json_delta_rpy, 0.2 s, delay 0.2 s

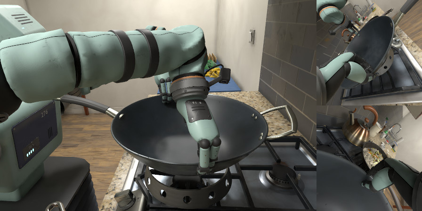R 584 -211 313, 0 2 -100, 19 -98 -2, 0, tips 13 27 104, 18 40 105, 4 40 103. L 487 109 313, 1 -3 -100, -40 92 -3, 2, tips 12 -34 103, 17 -48 104, 4 -49 104. Base. Camera 558 -502 547, -14 91 -38, 99 12 -7

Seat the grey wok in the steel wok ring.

{"right": {"position": {"x": 0.0, "y": -0.6, "z": -2.2}, "middle": {"middle_x": 0.4, "middle_y": -1.1, "middle_z": -1.1}}, "left": {"position": {"x": 0.0, "y": -1.3, "z": -2.3}, "grip": 0.00}}
